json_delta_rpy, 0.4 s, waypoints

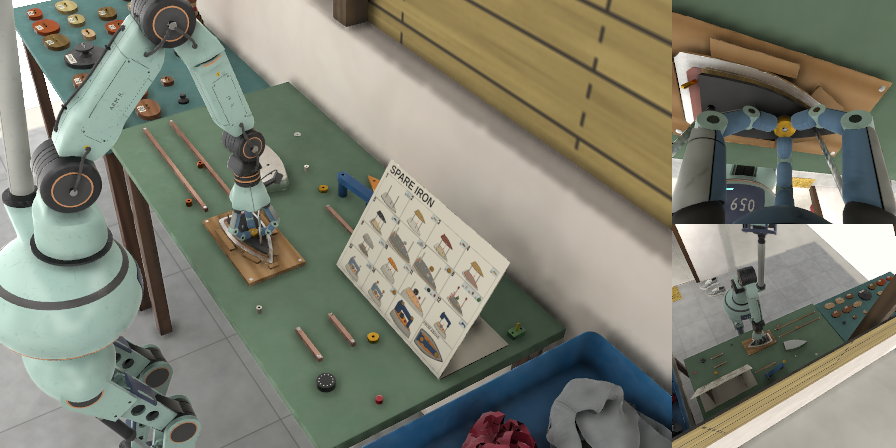R 347 -42 37, -1 -7 -100, -24 -97 7, 20, tips 0 -17 131, 16 8 131, -15 10 131. Base. Camera -221 -1389 1246, 39 67 -63, 86 -51 0

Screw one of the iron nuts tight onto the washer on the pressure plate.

{"arm": {"position": {"x": 0.0, "y": -0.1, "z": 0.4}, "rotation": {"roll": 0.9, "pitch": -1.7, "yaw": -23.4}, "grip": 0.03, "thumb": {"thumb_x": 0.0, "thumb_y": 7.5, "thumb_z": -4.4}, "index": {"index_x": -12.7, "index_y": -5.5, "index_z": -8.4}, "middle": {"middle_x": 11.8, "middle_y": -7.6, "middle_z": -7.9}}, "base": {"forward": 0.0, "left": -0.1, "turn_left": 0.0}}
